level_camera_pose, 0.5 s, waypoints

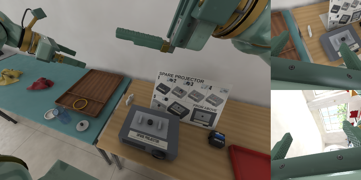R -5 -2 186, -98 -21 1, -21 98 -3, 110. L -229 212 393, 60 65 46, 61 -1 -79, 110. Base. Camera 670, 0 70 71, 100 0 0
R499500297402479501479598497110 L443553348560565546561499421110 B500500500

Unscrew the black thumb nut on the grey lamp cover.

R504496325430445545432535436110
